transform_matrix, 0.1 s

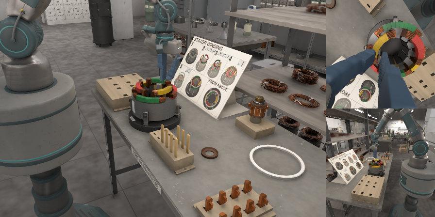R 417 -297 204, 0 1 -100, -18 98 1, 13. Base. Camera -292 -941 567, 65 60 -46, 68 -74 0
matrix: -0.984 -0.181 0.001 0.417 -0.181 0.983 0.011 -0.297 -0.003 0.011 -1.000 0.204; gripper: 0.013
base: 0.000 0.000 0.000

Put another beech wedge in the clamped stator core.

matrix: -0.966 -0.259 -0.001 0.405 -0.259 0.966 0.012 -0.307 -0.002 0.012 -1.000 0.229
